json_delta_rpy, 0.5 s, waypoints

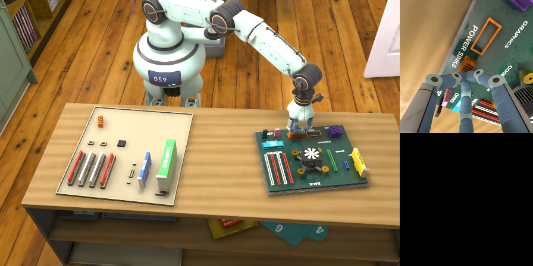R 425 550 54, 0 0 -100, 99 16 0, 0, tips 0 -7 144, 6 3 144, -6 3 144. Base. Camera 1472 325 1176, -67 -9 -74, -9 100 -4

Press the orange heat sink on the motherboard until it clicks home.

{"arm": {"position": {"x": -0.5, "y": -0.6, "z": 8.1}, "rotation": {"roll": -0.1, "pitch": 0.0, "yaw": 0.0}, "grip": 0.16, "thumb": {"thumb_x": 0.0, "thumb_y": -12.7, "thumb_z": 2.6}, "index": {"index_x": 11.5, "index_y": 6.9, "index_z": 2.6}, "middle": {"middle_x": -10.6, "middle_y": 6.6, "middle_z": 2.7}}, "base": {"forward": -0.1, "left": 0.3, "turn_left": 0.0}}
